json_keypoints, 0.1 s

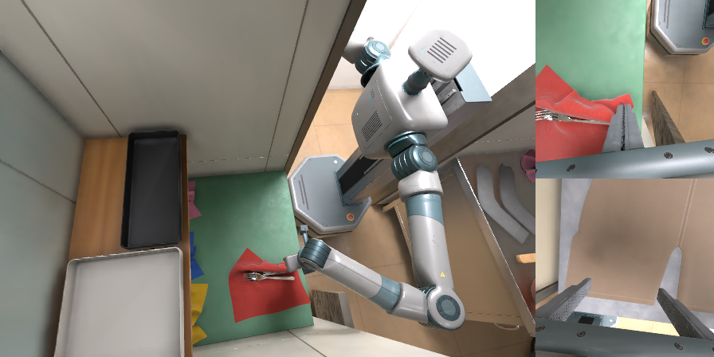R 492 -239 930, 0 0 -100, 0 -100 0, 128. L 465 480 851, 0 0 -100, -99 -16 0, 2. Base. Camera 697 551 1850, -16 -38 -91, -98 14 12
{"right": {"points": [492.3, -238.7, 1049.7, 492.0, -164.8, 929.6, 492.0, -312.8, 929.8]}, "left": {"points": [464.5, 480.6, 971.0, 453.7, 478.7, 851.0, 475.5, 482.2, 851.0]}, "base": [0.0, 0.0, 0.000]}

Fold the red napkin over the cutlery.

{"right": {"points": [492.1, -238.9, 1049.7, 492.0, -165.0, 929.7, 491.9, -313.0, 929.7]}, "left": {"points": [463.4, 484.4, 970.8, 452.2, 482.9, 850.8, 474.9, 486.9, 850.9]}}
